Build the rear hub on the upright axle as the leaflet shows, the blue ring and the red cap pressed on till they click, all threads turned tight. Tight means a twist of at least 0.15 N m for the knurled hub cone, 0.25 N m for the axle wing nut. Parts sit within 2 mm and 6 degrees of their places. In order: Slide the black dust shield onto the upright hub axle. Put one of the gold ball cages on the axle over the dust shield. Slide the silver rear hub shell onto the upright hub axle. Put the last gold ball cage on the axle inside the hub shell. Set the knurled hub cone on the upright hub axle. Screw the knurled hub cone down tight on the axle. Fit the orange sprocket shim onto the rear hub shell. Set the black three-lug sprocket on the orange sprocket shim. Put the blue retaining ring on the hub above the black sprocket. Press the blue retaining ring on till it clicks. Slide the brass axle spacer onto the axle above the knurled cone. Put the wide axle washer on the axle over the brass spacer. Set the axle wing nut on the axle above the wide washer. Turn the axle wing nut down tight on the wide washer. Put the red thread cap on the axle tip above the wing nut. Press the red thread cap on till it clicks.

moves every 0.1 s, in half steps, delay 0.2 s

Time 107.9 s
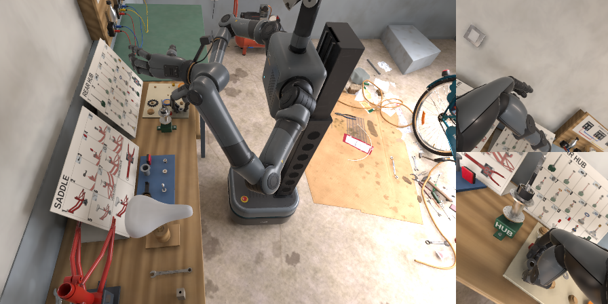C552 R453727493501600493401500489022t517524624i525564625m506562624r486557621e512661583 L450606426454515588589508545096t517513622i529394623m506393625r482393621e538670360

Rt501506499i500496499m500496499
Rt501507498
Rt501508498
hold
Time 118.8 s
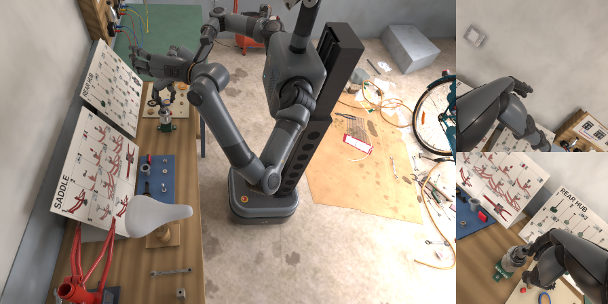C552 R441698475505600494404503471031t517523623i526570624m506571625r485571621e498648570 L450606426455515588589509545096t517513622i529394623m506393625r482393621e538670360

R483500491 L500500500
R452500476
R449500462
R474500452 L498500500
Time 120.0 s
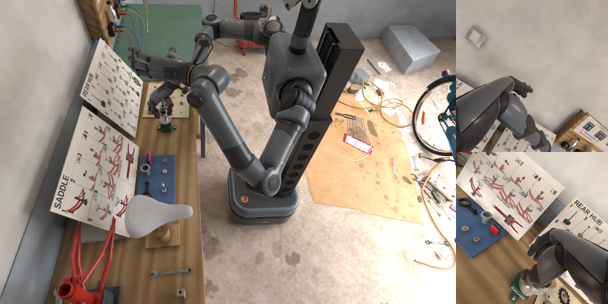C552 R444698457505600495404503471029t520526624i526571624m506571625r485571621e491650556 L450606424454515588589508545096t517513622i529394623m506393625r482393621e538671359

R492502558r501492499 L500500504
R490502557r501488499
R485504567r501487498 L504498506500502500500
R485504565m500488497
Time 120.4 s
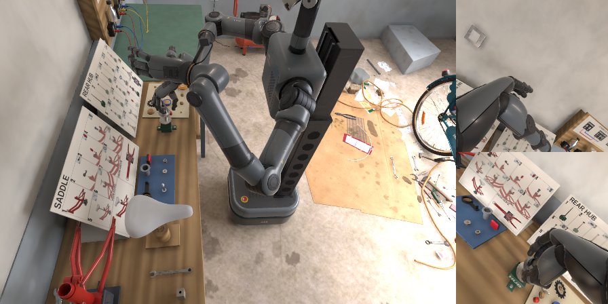C552 R444698466504600494405502469037t517523624i526571624m506581627r485574622e495650565 L450606424454515588589508545096t517513622i529394623m506393625r482393621e538670360

R469504544m500487497r500499500e507492513
R448504502i499487499m500496499r500502500e486492477
R447500464m500501501 L500500496
R472500442i500499500r500502500 L499502490500498500500
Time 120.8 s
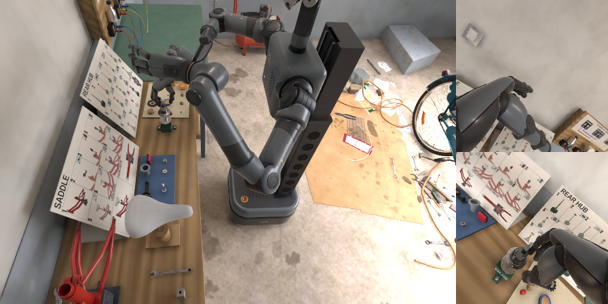C552 R437698475505600494404503471031t517523624i526571625m506568624r485570621e497648567 L450605427456515588590509544096t517513622i529394623m506393625r482393621e537670360

R499500440i500501500 L501500492
R514498443m500501500 L504498498
R529498440t510509500i500501500
R541498441t513516500
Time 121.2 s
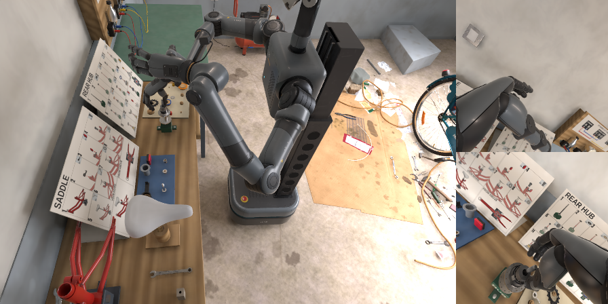C552 R435698465505600495404504471044t506510623i526570624m506571625r485571621e493650558 L450605427455516588589509544096t517513622i529394623m506393625r482393621e538670360

R549502468t507511499 L497504488
R552500506t501502500e508498523 L500500500
R539498539t498498500e515496539 L501496514
R514498553e519494546
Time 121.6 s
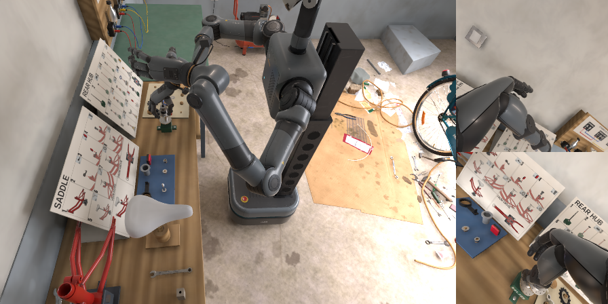C552 R444698457505600495404503471029t519525623i526571624m506571625r485571621e491650556 L450606424454515588589508545096t517513622i529394623m506393625r482393621e539670359

R491504560r501494499e521496546 L500500506
R487504559e521492544
R485504567m500495499r501487498 L502498506500502500500
R485504565m500488497
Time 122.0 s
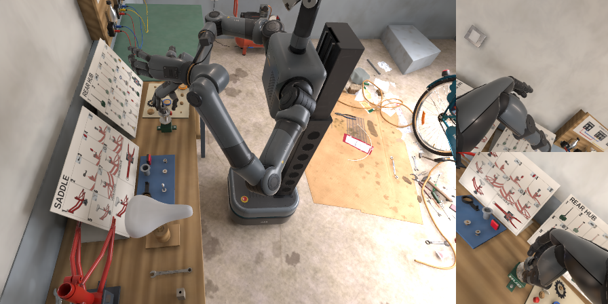C552 R444698466504600494405502469037t517523623i526571624m506582626r485575621e495649565 L450606424454515588589508545096t517513622i529394623m506393625r482393621e538670359

R464504551m500484497r500499500
R440504517i499488499m500488497r500502501
R450500474i499493499m500499500
R482500446i500499500m500503501 L501502492500498500500
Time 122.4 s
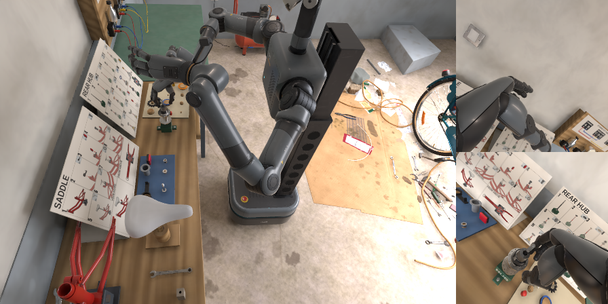C552 R437698475505600494404503471030t517523623i526572625m506568624r485570621e497649568 L450605427456515588590509544096t517513622i529394623m506393625r482393621e537670360

R514500449 L503502486
R532498476 L507498492
R533498492t508504500m500501500
Rt506505500
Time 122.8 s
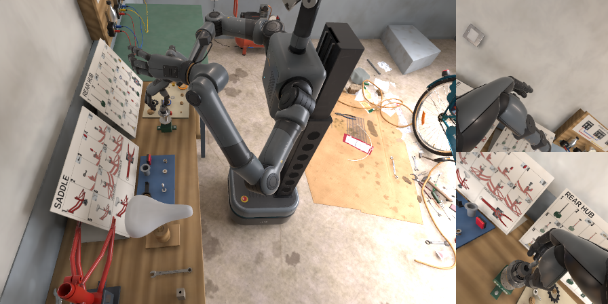C552 R437698467505600494404503471035t513519624i526570625m506570625r485571621e494650562 L450606426455515588589509544096t517513622i529394623m506393625r482393621e538670360

R502500500t501501500
R500500502 L496502500
R502500504 L498500504
R502500506 L500498506
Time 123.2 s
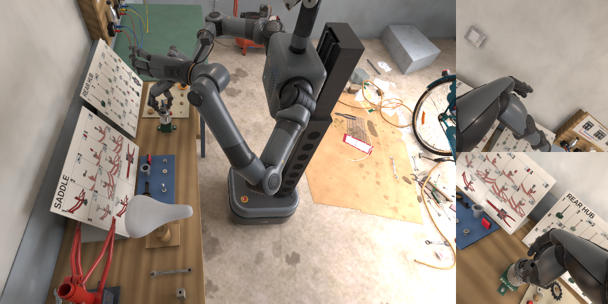C552 R439698466505600494404503471031t518523623i526570625m506571625r485571621e494650562 L450606425454515588589508545096t517513622i529394623m506393625r482393621e538670359

hold
hold
hold
hold
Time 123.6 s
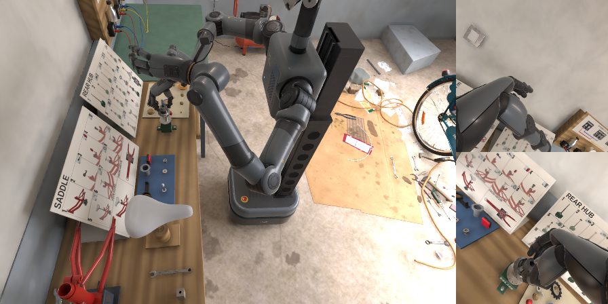C552 R439698467505600494404503471031t517523623i526570625m506571625r485571621e494650563 L450606426454515588589509545096t517513622i529394623m506393625r482393621e538670360

hold
R500500502
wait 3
Rt500505500i500496500m500495500r500495500
hold
Ri500495500m500495500r500495500
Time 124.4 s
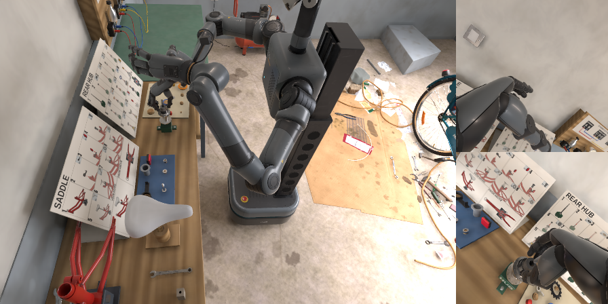C552 R439698467505600494404503471031t517523623i526570625m506571625r485571621e494650563 L450606426455515588589509545096t517513622i529394623m506393625r482393621e538670360

R500500498t500504500i500495500m500495500r500495500e498490498 L502500500
Rt500499500i500495500m500495500r500495500e498490498
Ri500495500m500495500r500495500
Rt500506498i500497499m500498499r500495500
